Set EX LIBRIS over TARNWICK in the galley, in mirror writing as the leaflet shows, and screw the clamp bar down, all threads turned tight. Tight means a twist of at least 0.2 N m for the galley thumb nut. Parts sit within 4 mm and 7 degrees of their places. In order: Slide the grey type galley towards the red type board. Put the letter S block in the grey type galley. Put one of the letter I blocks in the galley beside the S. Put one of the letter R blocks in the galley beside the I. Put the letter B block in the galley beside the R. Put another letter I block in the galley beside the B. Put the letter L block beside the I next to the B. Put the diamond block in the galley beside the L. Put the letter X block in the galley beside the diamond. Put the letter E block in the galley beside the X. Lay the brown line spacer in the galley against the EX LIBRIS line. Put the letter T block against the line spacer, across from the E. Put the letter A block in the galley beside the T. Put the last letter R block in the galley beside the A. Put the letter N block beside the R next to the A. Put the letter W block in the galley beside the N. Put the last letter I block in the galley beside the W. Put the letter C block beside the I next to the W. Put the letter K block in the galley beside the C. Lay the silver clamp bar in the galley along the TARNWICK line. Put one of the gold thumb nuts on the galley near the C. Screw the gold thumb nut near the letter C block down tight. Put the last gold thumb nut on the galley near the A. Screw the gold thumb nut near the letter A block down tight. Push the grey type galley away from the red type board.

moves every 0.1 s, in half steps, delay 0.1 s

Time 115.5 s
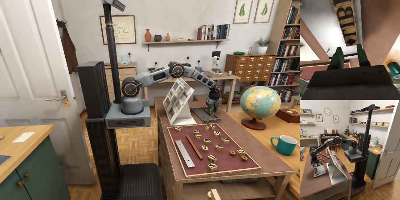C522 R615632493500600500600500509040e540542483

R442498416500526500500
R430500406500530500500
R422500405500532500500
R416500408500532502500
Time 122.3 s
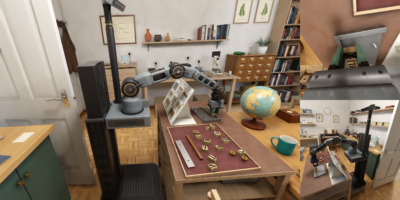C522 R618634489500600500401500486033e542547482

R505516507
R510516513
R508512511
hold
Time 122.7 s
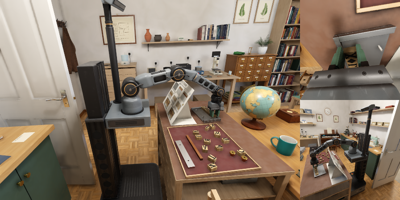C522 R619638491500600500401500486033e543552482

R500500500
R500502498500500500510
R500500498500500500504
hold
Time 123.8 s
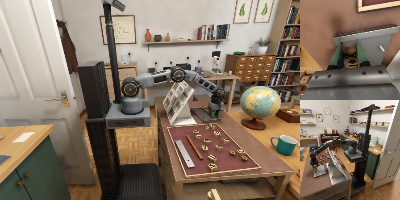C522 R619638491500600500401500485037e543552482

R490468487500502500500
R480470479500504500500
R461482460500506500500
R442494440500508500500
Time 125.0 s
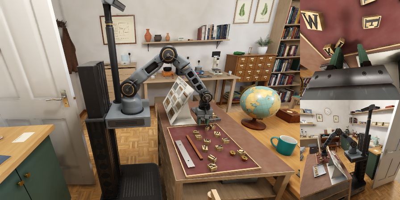C522 R579632450501600500400501505040e524516460

R451500449498506500500
R466500467500504500500
R483504482
R495506493
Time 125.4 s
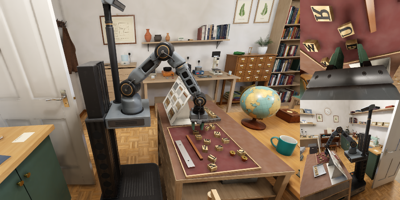C522 R569632440501600500400501510040e520514456

hold
hold
hold
R500510500
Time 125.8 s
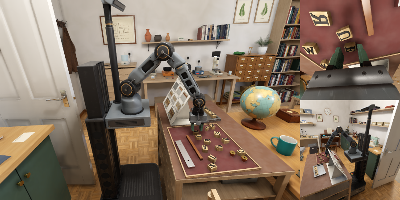C522 R569632440500600500400500510040e520514456

R500520498
R500526498
R500524500
R500518500
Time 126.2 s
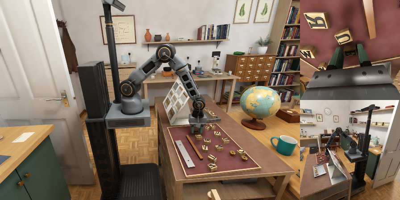C522 R568637439500600500400500510040e523517455

R500512500
hold
hold
R500500500500500500487
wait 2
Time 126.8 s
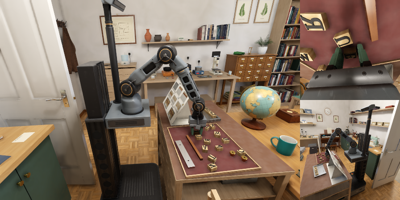C522 R569639439500600500400500510040e524518454

hold
hold
hold
hold
R500500500500500500493
R500500500500500500504
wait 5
R500486500
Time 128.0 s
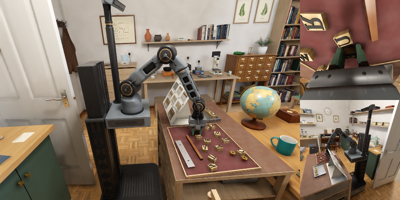C522 R569639439500600500400500510033e524518454

R500470502
R507454507
R519448517500498502500
R542460536500494502500
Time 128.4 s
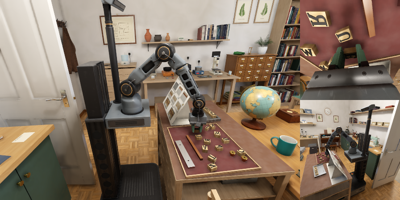C522 R569633440501600500400500510033e521515456

R563480555500490500500
R582494570500488500500
R594498580500488500500
R596500584500488500500
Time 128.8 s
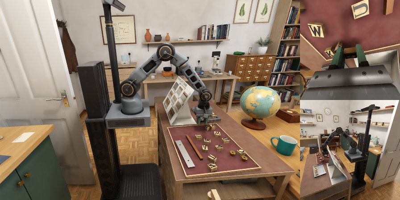C522 R585627454499600500400499502033e527519465

R596502584500486498500
R596502582502486498500
R592500580502488498500
R578502569500490498500
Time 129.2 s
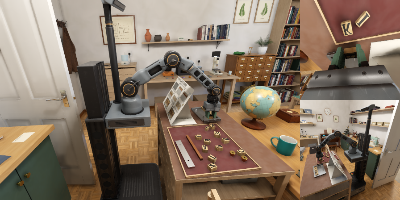C522 R606627472500600500400500492033e537533474

R561506553500490500500
R542520534
R523532519
R511530506500498498500
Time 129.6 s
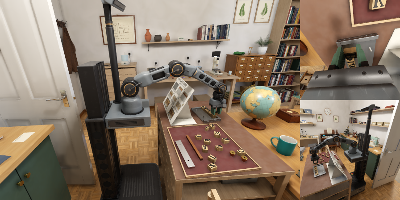C522 R617629482499600500401499486033e541544478

R504522501
R499512506
R500506510
R502504510
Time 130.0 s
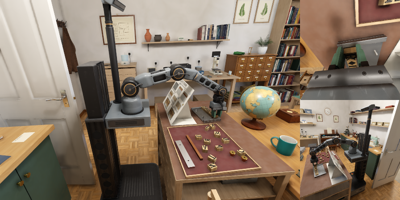C522 R619635484500600499401500485033e542548479

R501506504
R500510502
R502514502
R506514501
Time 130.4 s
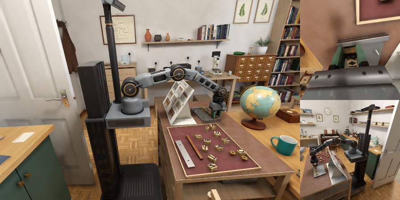C522 R619636485500600499401500485033e543550480

R507512503
R504508501
R502506502
R502504500
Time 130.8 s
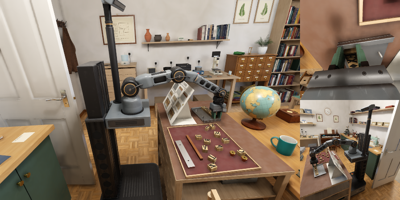C522 R620638485500600499401500485033e543553480

R502502498502500500510
R502500498502500500504
hold
hold
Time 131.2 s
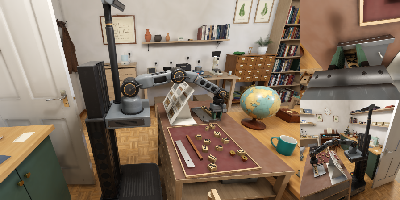C522 R620639485500600500401500485038e543553479

hold
hold
hold
hold
R498486498
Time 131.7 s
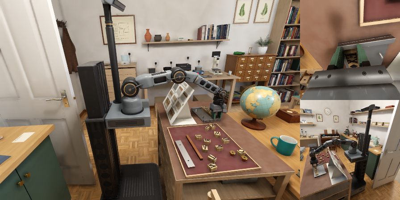C522 R620639485500600500401500485037e543553479

R497472494500500500486
R488470486
R476476476
R455486457
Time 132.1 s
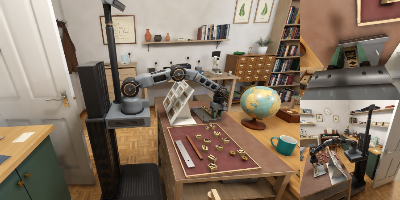C522 R619634483500600500401500485037e542548478

R435496435498502500500
R418500420
R409498411
R404498408
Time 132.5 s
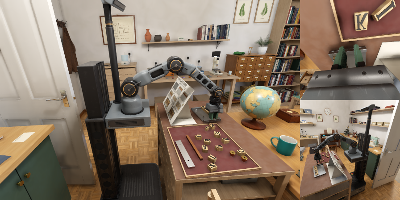C522 R603632468500600500401500486023e534529469

R404500408
R404502408
R404500408500502502500
R404500406
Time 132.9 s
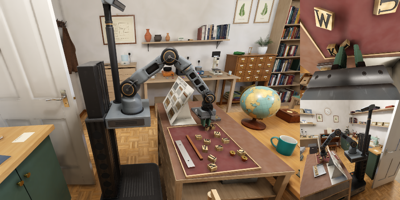C522 R584632450501600500401501486023e527520461

R406500408
R416500416
R427500427
R444500444
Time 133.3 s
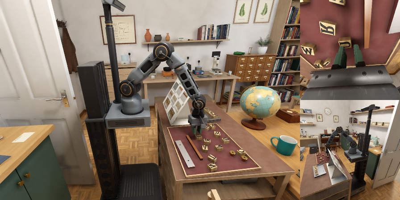C522 R564632430501600500401501487023e518514451

R461502462
R481504481
R495506493
R500504498
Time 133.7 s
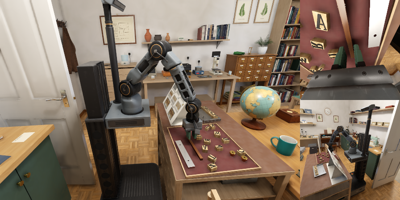C522 R555633421500600500401500487023e514513445

hold
hold
R502508500
R502516498
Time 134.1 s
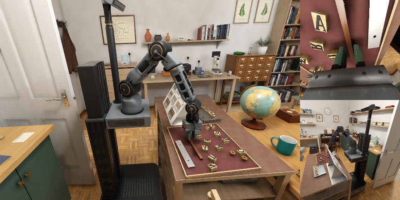C522 R555633421500600500401500487023e514513445

R502526498
R500530498
R500526500
R500520500
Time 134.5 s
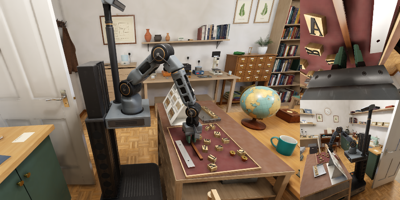C522 R555639420500600500401500487023e516516444

R500514500
R500508500
R500504500
hold
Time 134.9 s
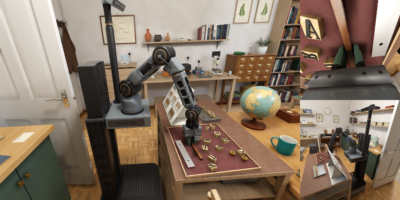C522 R555642420500600500401500487023e518518443

hold
R500500500500500500484
hold
hold
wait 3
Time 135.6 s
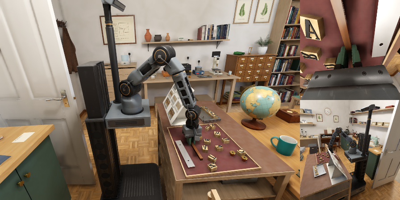C522 R555642420500600500401500487013e518519443

hold
hold
R500490500
R500476502
R503460504
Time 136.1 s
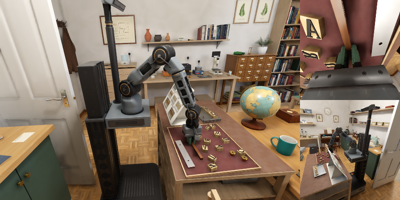C522 R555639420500600500401500487013e517517443

R509450509
R524456521500498500500
R538470536500496500500
R555486554500494500500
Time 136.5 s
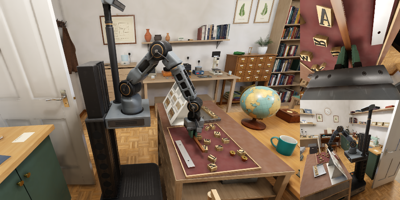C522 R560630425500600500401500486013e515512449

R566496568500492500500
R571500578500492500500
R570500584500492500500
R569500588502492500500
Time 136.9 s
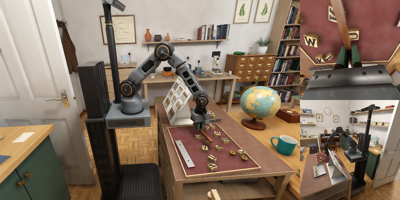C522 R575630442499600499402499480013e522515458

R565502591502492500500
R560500594500492498500
R556500596500492498500
R551500601502492500500
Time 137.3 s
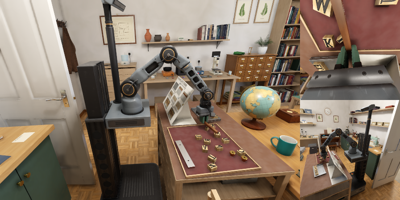C522 R587630460500600499403500475013e527519466

R545500602502492500500
R537500603500492500500
R531500604500492500500
R525500607502490498500
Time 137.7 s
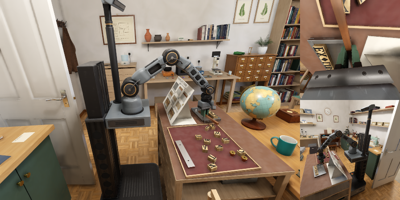C522 R597630486499600499405499468013e532526480

R519500606502492498500
R512500597500494500500
R505500584500494500500
R502502564502494500500
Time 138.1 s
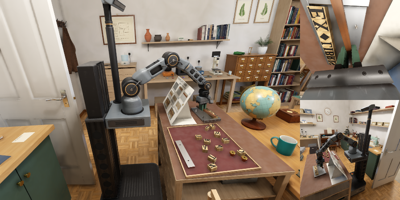C522 R600630508500600499407500462013e533530491

R501504546502496500500
R500514526
R500520512
R501514504
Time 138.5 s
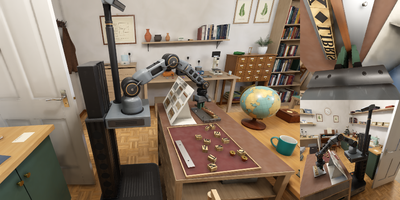C522 R600632515500600500408500461013e534533494

R500510500
hold
hold
hold
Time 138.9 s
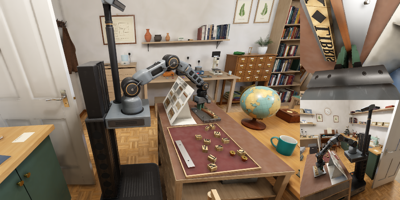C522 R600634515500600500408500461013e534534495

R500510498
R500522498500498500500
R500528498
R500528500
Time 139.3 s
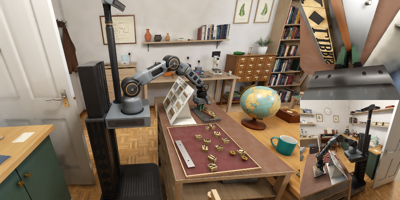C522 R600637515500600500408500460013e535536495

R500522500
R500514500500500500510
R500506500500500500507
R500500500
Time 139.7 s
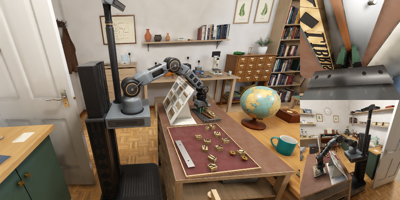C522 R600641515500600500408500460013e536539495

hold
hold
hold
R500498500
R500488500
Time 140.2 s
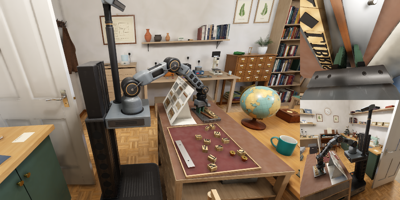C522 R600641515500600500408500460023e536539495

R500478498
R496478488
R492486475
R487492459
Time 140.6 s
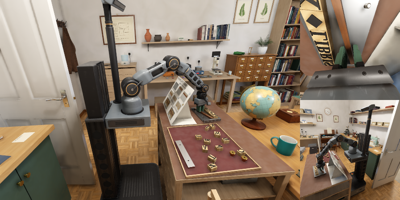C522 R599637513500600500408500460020e535536494

R484500450
R487508458
R492514475
R496518490
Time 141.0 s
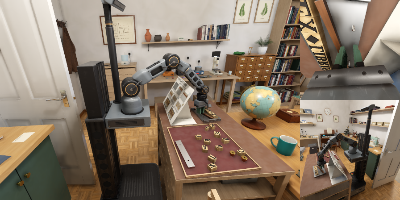C522 R597638504500600500408500460020e534532490

R500518498
R507510503500506500500
R511504504500512500500
R515500508500514500500
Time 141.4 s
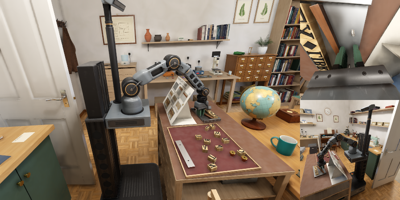C522 R597641504500600500407500463020e535534489

R520500509500518500500
R522500509500520500500
R519500507500518500500
R517500505500516500500
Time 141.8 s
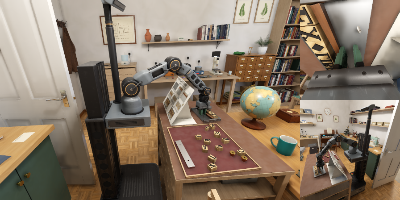C522 R602641505500600500403500476020e537538490

R513500506500514498500
R509500505500510498500
R506500501
R502500500500502500500
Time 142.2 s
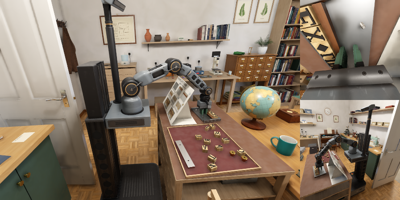C522 R604641507500600500401500485019e538540491

hold
R498500500
R498500498
R498500498
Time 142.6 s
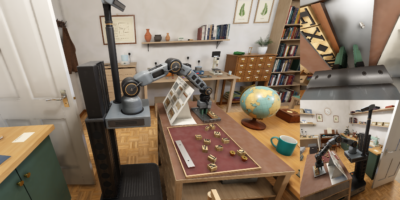C522 R604641507500600500401500486020e538540491

hold
hold
R498486500
R496472499500500500521
R492460489500502500500
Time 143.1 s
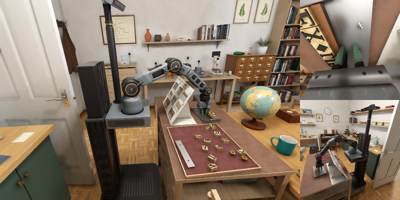C522 R603640506500600500401500486020e537539491

R490458475500506502500
R488468449500512500500
R482486424500518500500
R474496401500524500500
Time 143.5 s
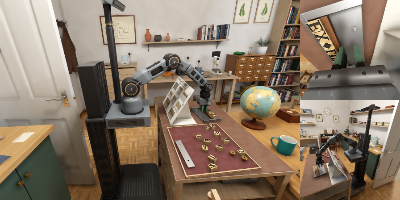C522 R601632500500600500400500491027e534531487

R469498385500528500500
R468500379500528500500
R468500379500530500500
R468500379500530502500
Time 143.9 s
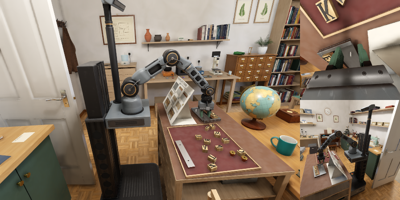C522 R595631476501600500401500511041e532525475

R468500379500528502500
R468500379498528500500
R468500379498530500500
R471500381498530500500
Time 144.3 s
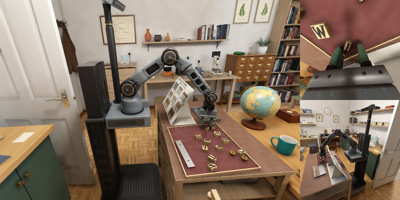C522 R588631449500600500406500533041e528522461

R468500379498530500500
R469500379500528500500
R468500377500528500500
R469500379498528500500
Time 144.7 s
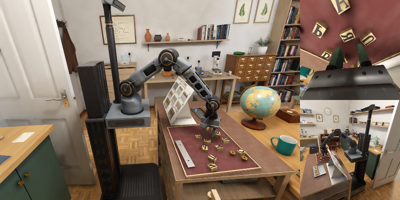C522 R580631419500600501417500556041e524524444

R469500385498528500500
R473500397500526500500
R478500412500522500500
R484500436498516500500
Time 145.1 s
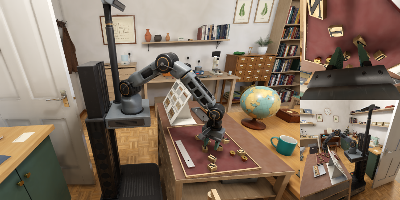C522 R575631397500600501429500570041e521528435

R489500457498510500500
R495502479
R499504492
hold
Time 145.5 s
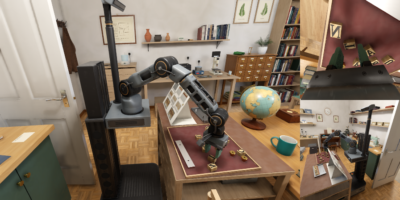C522 R572632386500600500435500576041e519531430

hold
hold
R500510502
R501522504
